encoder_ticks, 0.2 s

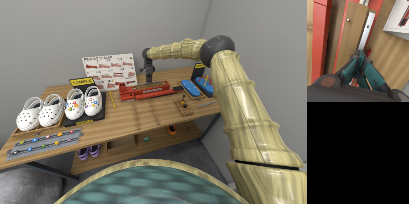R joints 110 2 52 61 -53 -70 -64, 909 103 91, 1 0 -100, 94 35 1, 0. Torso joints 578. Base. Camera 131 6 609, 70 5 -71, 7 -100 0
3298,2068,2644,2746,1443,1249,1320,0,578,0,0,2048

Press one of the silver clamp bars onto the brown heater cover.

3295,2068,2643,2745,1443,1251,1319,0,578,0,0,2048
